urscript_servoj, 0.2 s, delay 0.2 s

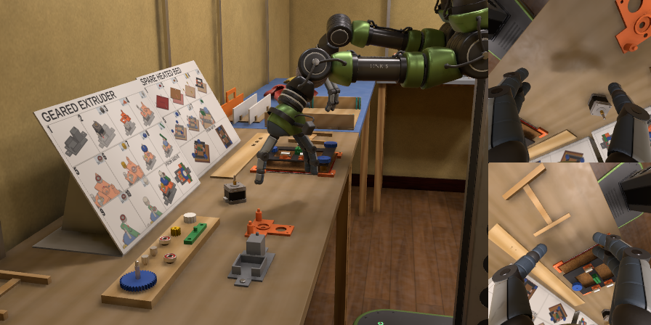R joints -14 -23 124 -28 -72 -134, 369 -202 133, 0 -1 -100, -86 50 0, 70, tips 0 -44 146, 12 42 147, -12 43 147. L joints 13 -21 113 -23 -58 -142, 369 327 77, 1 0 -100, 71 71 0, 122, tips 0 70 146, 12 -69 147, -12 -69 147. Torso joints 767. Base. Camera 146 1482 444, 26 -93 -28, -97 -26 -2
servoj([-0.2394, -0.3932, 2.1562, -0.4917, -1.2580, -2.3471]) # right
rq_move(114) # right
set_thumb([0.000, -0.044, 0.146]) # right
set_index([0.012, 0.042, 0.147]) # right
set_middle([-0.012, 0.043, 0.147]) # right
servoj([0.2328, -0.3670, 1.9727, -0.4062, -1.0188, -2.4773]) # left
rq_move(9) # left
set_thumb([0.000, 0.070, 0.146]) # left
set_index([0.012, -0.069, 0.147]) # left
set_middle([-0.012, -0.069, 0.147]) # left
set_torso([0.767])
set_base([0.000, 0.000, 0.0000])

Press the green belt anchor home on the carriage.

halt
